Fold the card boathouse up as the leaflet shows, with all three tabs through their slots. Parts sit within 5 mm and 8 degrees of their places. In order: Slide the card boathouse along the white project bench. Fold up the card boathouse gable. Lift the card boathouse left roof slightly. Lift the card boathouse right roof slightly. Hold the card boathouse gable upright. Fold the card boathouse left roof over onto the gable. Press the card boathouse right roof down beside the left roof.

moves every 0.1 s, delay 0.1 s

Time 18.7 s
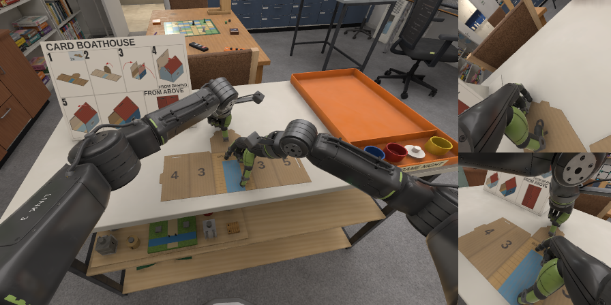C546 R501616345460590483460499592066t515490623i515599625m506544574r490540566l479539560e595586293 L494618387501600490515490402034t515486609i515417611m506456574r490460566l478461560e443567312 E498546

Ri499495501 L499484496
L500477494i501506499
Rt496505500i499494501 L500473491i501507498
L501471487i501508498
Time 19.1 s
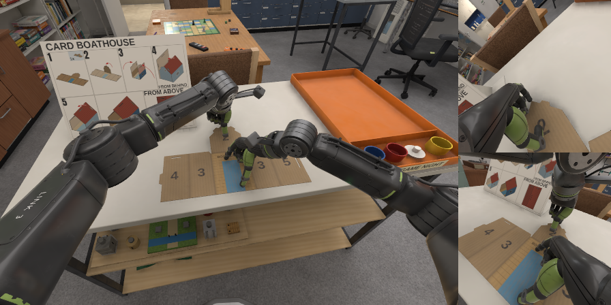C546 R501616345460590483460499592066t515490623i516598626m506544574r490540566l479539560e595586293 L494611386501600490515490402034t515486609i515417610m506456574r490460566l478461560e441564312 E498546

Ri499494501 L502472483
Ri499493501 L502477487i501509498e494488501
L499489503i501509498
Rt497504501 L498503516i501509498
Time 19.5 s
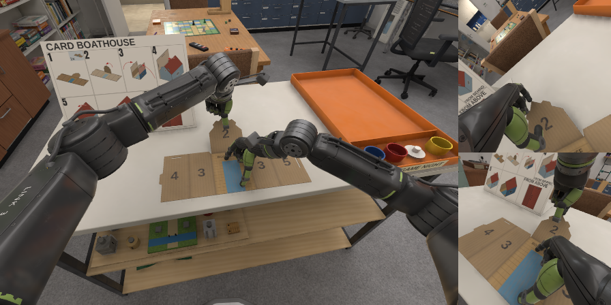C546 R501616345460590483460499592064t515491623i515597626m506544574r490540566l479539560e596586293 L494601383501600490515490402032t515486609i516421609m506456574r490460566l478461560e440559313 E498546

Ri499493502 L497518516498500499500i500501500
L497529511498500499500t500500499i499496501
R500506498500500499500i499494501 L497534509498500500500i499495501e513509498
Ri499496500 L499528503498501500500t501498498i500498499e509505499
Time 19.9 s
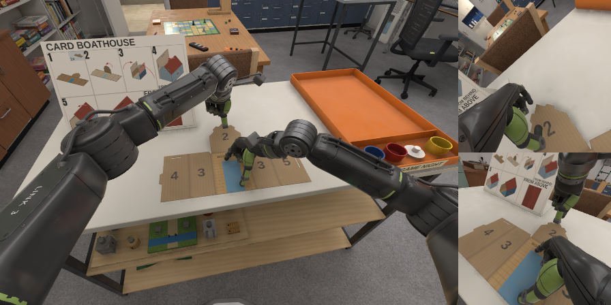C546 R501616345460590484460499592063t515491623i515594627m506544574r490540566l479539560e595586293 L494610389502599487515487402031t515486608i516424608m506456574r490460566l478461560e446562312 E498546

Ri499498500 L501512489498502500500e492503499
Ri499499500 L502493477499503499500t500499500i500501500
Ri499499500 L500471474501506500500t500499500
Ri499499500 L500457472502509500500
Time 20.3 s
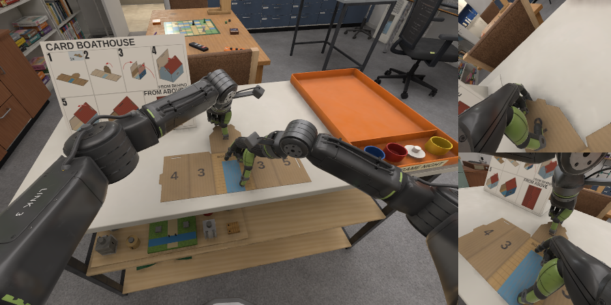C546 R501616345460590484460499592064t515491623i515595627m506544574r490540566l479539560e595586293 L494613383502599485511485402030t516484607i516422608m506456574r490460566l478461560e438562313 E498546

Ri499500499 L502457464503512500500i500501499
L503465457503514500500e467488496
Ri499500500 L504475451503515500500m500500501
L504483454503514500500i501503499
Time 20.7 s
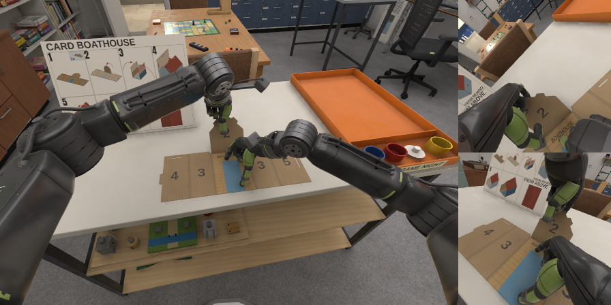C546 R501616345460590484460499592064t515491623i515596626m506544574r490540566l479539560e596586293 L495596368499600490493490401029t516483607i516422608m506457574r490460566l478461560e425557311 E498546

Ri499499500 L502492469502509499500i500502499
Ri499498500 L496492485502506499500t500501500i500501499
L484481495504508499500
L473476495508510498500t500502501i500498501
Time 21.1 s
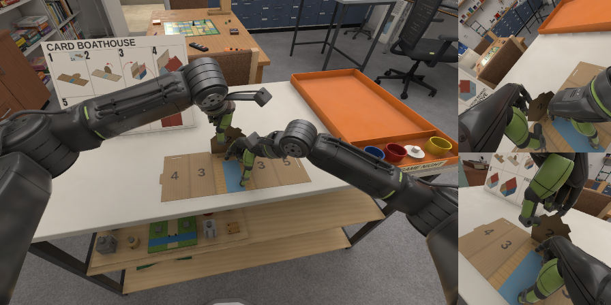C546 R501616345460590484460499592064t515491623i515596626m506544574r490540566l479539560e595586293 L494591356499600496479496402029t516484607i516423607m506457575r490460566l478461560e416557309 E498546

L465490486511509498500i499498502
L462507477512507498500t499503503i499496504
Ri500497501 L462515474512506497500e449516465
L463517474512506497500t499503504i499497504e450514459
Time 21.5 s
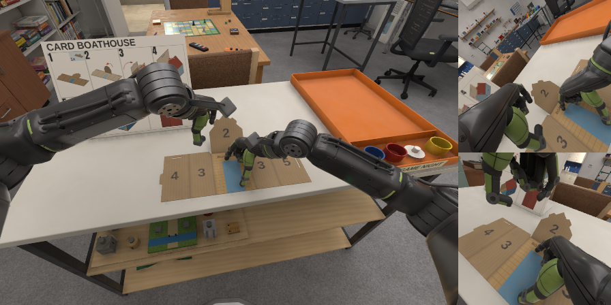C546 R501616346460590484460499592064t515491623i515596626m506544574r490540566l479539560e596586293 L480589351503599512467513406033t516486609i515420610m506457575r490460566l478461560e395561298 E498546

Ri500496501 L464518473511505497500e453513454
L465519474510505498500t500502503i500499503
L466522478509504498500
Ri499497500 L469525483507503499500
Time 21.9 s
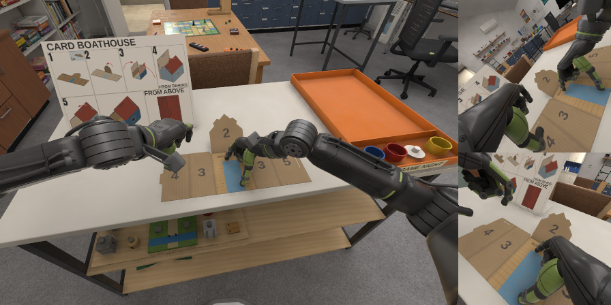C546 R501616346460590484460499592064t515491623i515595626m506544574r490540566l479539560e596586293 L464597340508595529461529413037t515489613i515418614m506457575r490460566l478461560e376566277 E498546

Ri499498500 L472527489
L477527494501501500500
L483522497
L489515499
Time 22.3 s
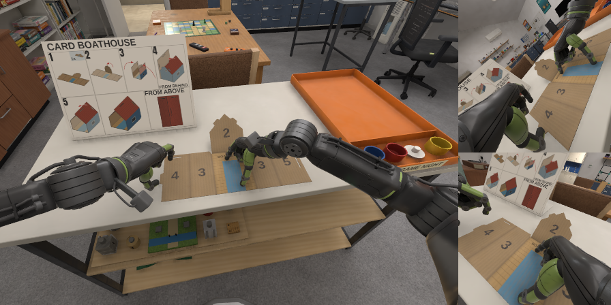C546 R502616346461590484460499592064t515491623i515596626m506544574r490540566l479539560e596586293 L453609336510594533459534415037t515489614i515418614m506457575r490460566l478461560e370567263 E498546

Ri500497501 L495506500
L499501500
Rt498504500
hold
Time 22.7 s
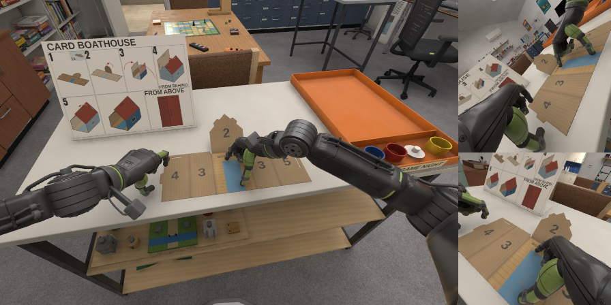C546 R502616346461590484460499592064t515491623i515596627m506544574r490540566l479539560e596586293 L450612336510594533459534415037t515489614i515418614m506457575r490460566l478461560e369568262 E498546

Rt498504501i500498500
Rt498504501i500498500
Ri500499500 L501500501
L502500501
Rt498504500
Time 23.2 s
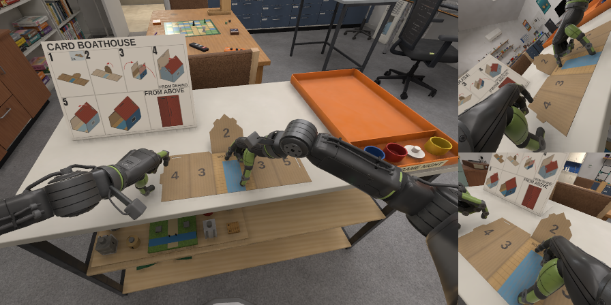C546 R502616346461591484460499592064t515491623i515596626m506544574r490540566l479539560e596586293 L451612337510594533459534415037t515489614i515418614m506457575r490460566l478461560e369568262 E498546

hold
Rt498504501
Rt498503501
hold
L500502501
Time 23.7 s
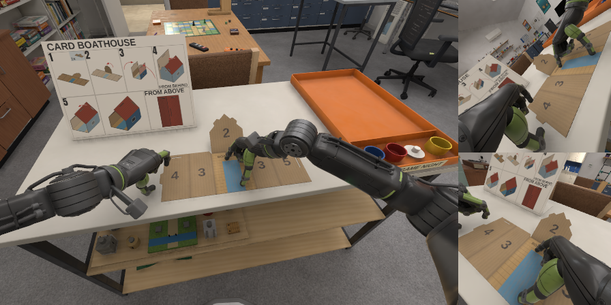C546 R502616346461591484460499592064t515491623i515596626m506544574r490540566l479539560e596586293 L451612337510594533459534415037t515489614i515418614m506457575r490460566l478461560e369568263 E498546

L499508502500499500500
L500511503
L503508502
L506505501
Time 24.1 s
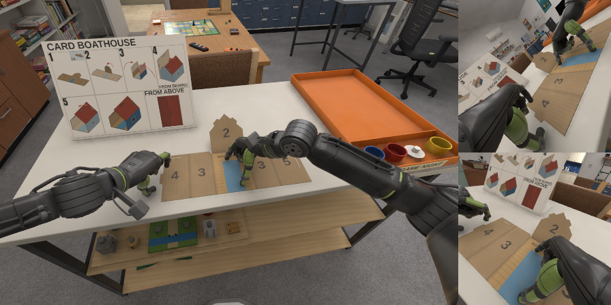C546 R502616346461591484460499592064t515491623i515596626m506544574r490540566l479539560e596586293 L451615338509594533460534415037t515489614i515418614m506457575r490460566l478461560e370570263 E498546

L508502501
L509502501
L510501502
L508501501t502501500
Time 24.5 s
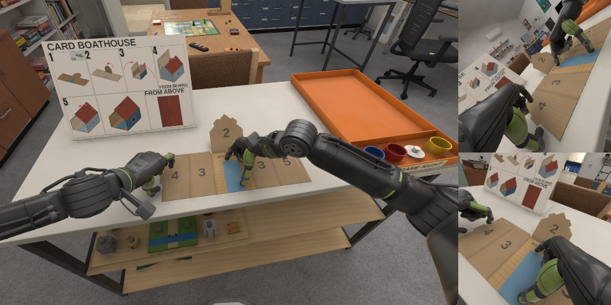C546 R502616346461591484460499592064t515491623i515596626m506544574r490540566l479539560e596586293 L454616338509594533459534415036t514489613i515418614m506457575r490460566l478461560e372572266 E498546

Rt499503500i499500500 L505499501
L504498500t505500501
L504495500e500496503
Rt499504501 L504490500t506499500
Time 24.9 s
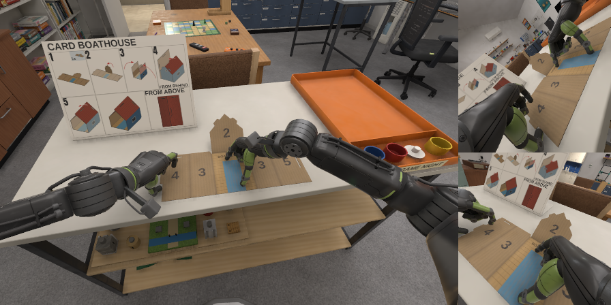C546 R502616346461591484460499592064t515491623i515596626m506544574r490540566l479539560e596586293 L455615338509594533459534415038t512490614i515418614m506457575r490460566l478461560e373571267 E498546

Ri500500499 L505485500t507498499
L508482500t508498499
Ri500501500 L511480501t508497499
Rt500503500i501499501 L514481501t508497499
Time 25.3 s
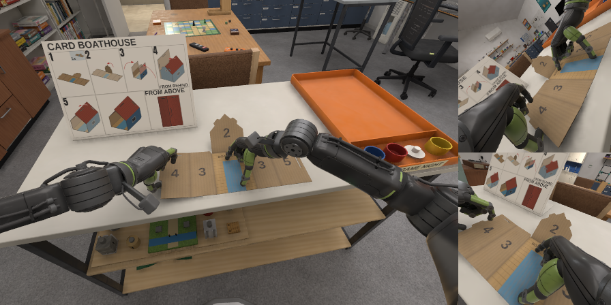C546 R502616346461591484460499592064t514491623i515596625m506544574r490540566l479539560e596586293 L456609338509594533459534415038t512491613i515418614m506457575r490460566l478461560e373569269 E498546

L517482502t509497499
Rt501504501 L510484501
L497487499t508499500
R501500499t500505501i499496501 L496491499499499498500t506503505i500497504
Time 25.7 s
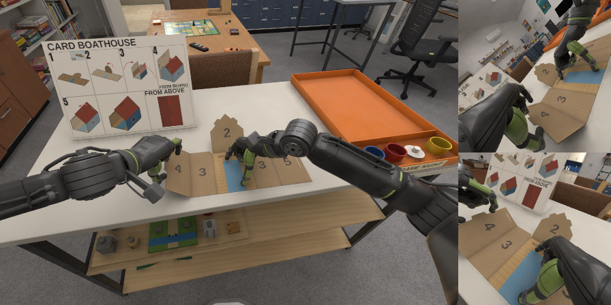C546 R502616346461591484460499592064t515491623i516597626m506544574r490540566l479539560e596586293 L460602339509594533459534415035t518488612i515418614m506457575r490460566l478461560e374567272 E498546

R504490498t500505501 L509495501496497495500t503504505
R511483500503499499500t499506502i499494501 L521498504493496494500t503505507i500496507
R521483503506497498500t500500501i500502499 L525499505492496494500t496503505i500497505
R528488505508496497500t500501501 L525499505493496494500t493504505i500496506
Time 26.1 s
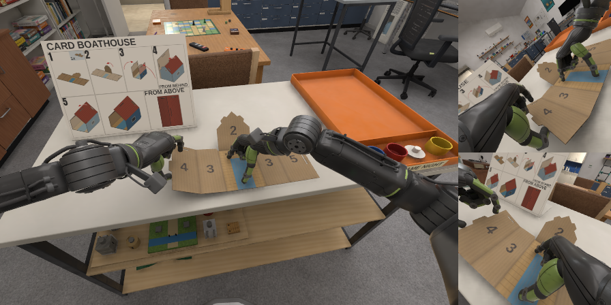C546 R505612346462592485459498591057t515496625i515592627m506544574r490540566l479539560e600583292 L465601339515595526465530411043t523493619i515413621m506457575r490460566l478461560e378569278 E498546

R531491505510496497500i500505499 L525499504493496494500t495502504e518503523
R531494505510496496500i500501500 L524499505493496494500t499504502i501496502e519502522
R531495506510496496500t500510501i500490501m500500498r500501498l500500498 L524499505493496494500t500504501e519504520
R531495506510496496500t500502499i500497499m499500500r500501500l500500499 L524499505493496493500t500507500i500495500e519505518
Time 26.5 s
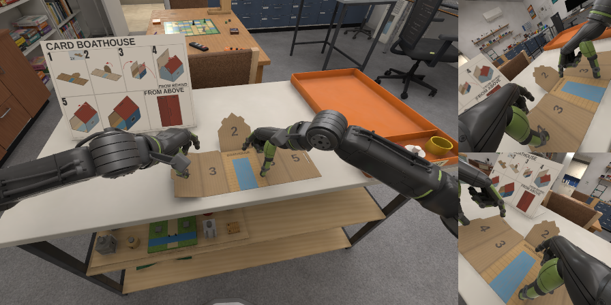C546 R518609349468595497453488587058t515497625i515596626m506544574r490540566l479539560e608579285 L475601342522596516473522406049t517497624i515408625m506457575r490460566l478461560e386570287 E498546

R531496505509496496500m500500501 L524500504493496493500t498505500
R531495505509496496500t500499499i500501499m500500501r500500501l500500501 L524501505493496494500t498505500i500495500
R531495506510495496500t500503500i500497499 L524504505493496494500i500497500
R531496506510495496500t500505498i500494495 L523508505493496494500t499505500i500496500
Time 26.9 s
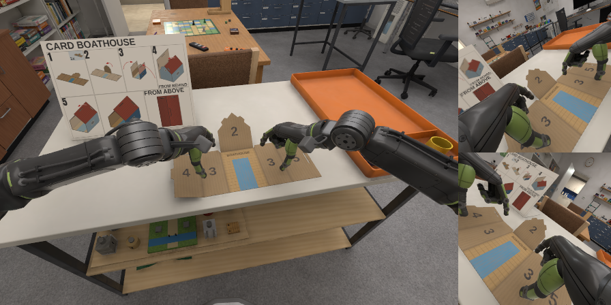C546 R532607352474596508447478582053t515500624i515592625m506544574r490541566l479539559e615575277 L486601344530595507481513403059t515503624i515402625m506457575r490460566l478461560e395573294 E498546

R531498506510496496500t500504497 L523512504493496493500
R530503505510496496500t500504494i500496492 L523517504493496493500t500505500i500496500
R530508505510496496500t500504493 L523520505493496494500
R527510505509496497500i500498495 L518520503494497495500
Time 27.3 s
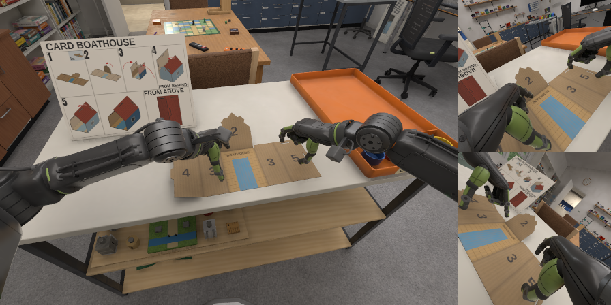C546 R546608355479595521440470574043t515507620i515584618m506544574r490540566l479539560e621572269 L497608345539592499487504401067t515509624i515397625m506457575r490460566l478461560e404579298 E498546

R521509504507497498500t500503499i500498500 L508517501e506508500
R512506502504499498500t500507499i500494499m500500498r500500498l500500498 L500514500
R504502500t500502499i500499500m500500499r500499500l501500500 L498511499
Rt500504498i500497499m500500499r500500499l500500499 L499508499
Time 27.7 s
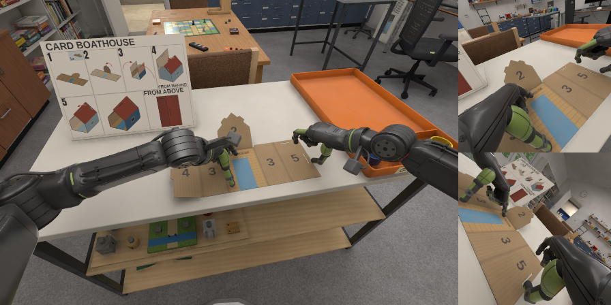C546 R554612357481594529436466569035t515512617i515580615m506544573r490540565l479539559e622571266 L500615346542591496489500401068t515510624i515398625m506457575r490460566l478461560e405582297 E498546

Rt500504499i500496499m500500497r500500497l501500497 L499504499
Rt500504499i500496499l501500497
Rt500496498i500504499m500500502r500500502l500500502
Ri500506500r500500502 Lt499498500
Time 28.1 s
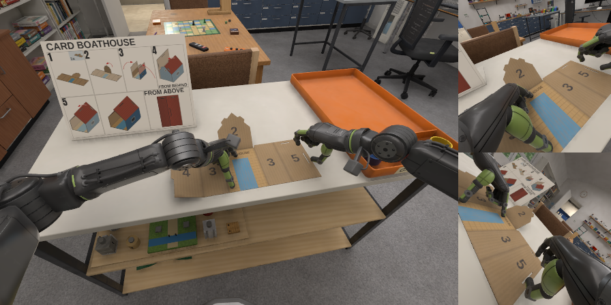C546 R554612357481594529436466569029t515516615i515577614m506544571r490540563l479539556e622571266 L501616346542590495489500401069t516511623i515398625m506457575r490460566l478461560e405582298 E498546

Rr500500502 Li500498499
Rm500500501r500500501
R497499499 Lt498497501i500497499
R497499499500499500500
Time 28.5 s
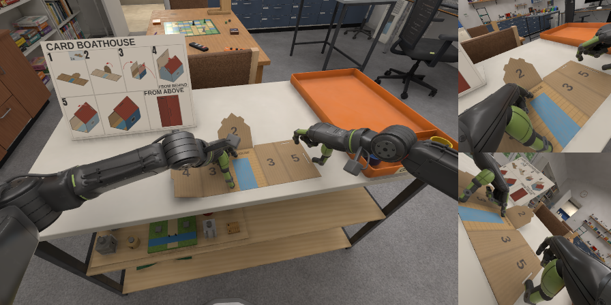C546 R554612357481594529437466569038t515511613i515583614m506544574r490540566l479539560e622571266 L500616346542590495489500401069t516512623i515399625m506457575r490460566l478461560e405582298 E498546

Lt498496501
Lt498496501
hold
Lt498496501
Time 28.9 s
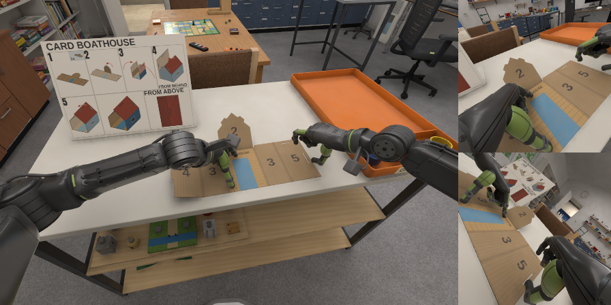C546 R554612357481594529436466569038t515510613i515583614m506544574r490540566l479539560e622571266 L501616346542590495489499401069t516511623i515396624m506457575r490460566l478461560e405582298 E498546

L500499498i499498499
L500494498t497495500
L499489499t498496500
L500487499t500501500i500499500
L509491500501498500500t501503500
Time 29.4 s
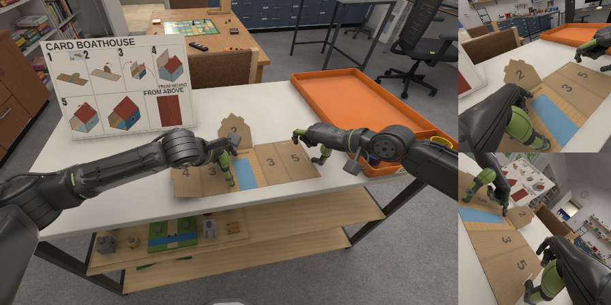C546 R554612357481594528436466569038t515510613i515583614m506544574r490540566l479539560e622571266 L501613346542591496489500401064t513506624i514397625m506457575r490460566l478461560e405581298 E498546

L520497502501496500500t502503500
L517504503500496500500
L507509501
L500510499
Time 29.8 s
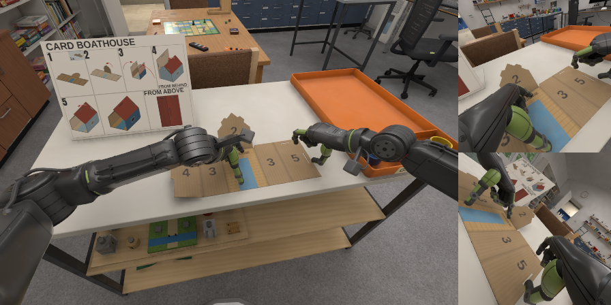C546 R554612357481594529436466569038t515510613i515583614m506544574r490540566l479539560e622571266 L507613347542591498494500400068t515510624i515396624m506457575r490460566l478461560e412583300 E498546

L498509498
L496505498
L494504498
L490503497t497500500e490498496
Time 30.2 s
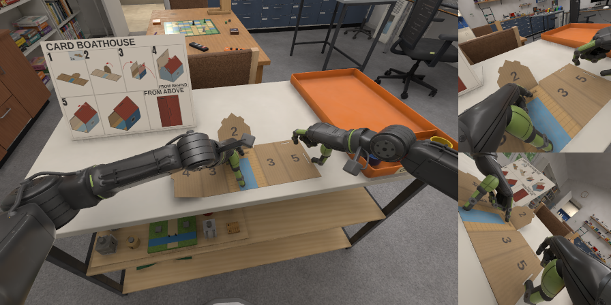C546 R554612357481594529436466569038t515510613i515583614m506544574r490540566l479539560e622571266 L506616347542590498494500400069t518510624i515396624m506457575r490460566l478461560e411584300 E498546

L485503495t495500500i500501501
L485502496t493500500
L488502497
L492502498t496494501i500505501m500500499r500500499l501500499
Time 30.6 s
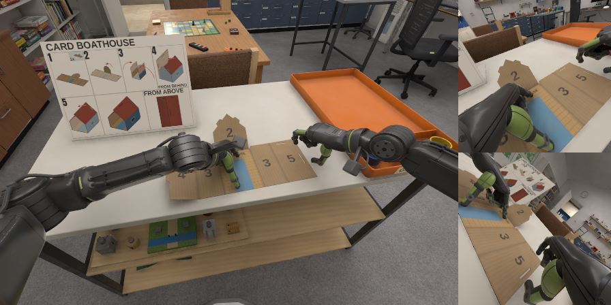C546 R554612357481594529436466569038t515510613i515583614m506544574r490540566l479539560e622571266 L502616346543590498494500400069t518511624i516397625m506457575r490460566l478461560e406583298 E498546

Lt497493502m500500497r500500497l501500497
Lt497495502i499502501
Lt498497501i499499500m500500497r500500497
Lt498498500i499498499l500499499
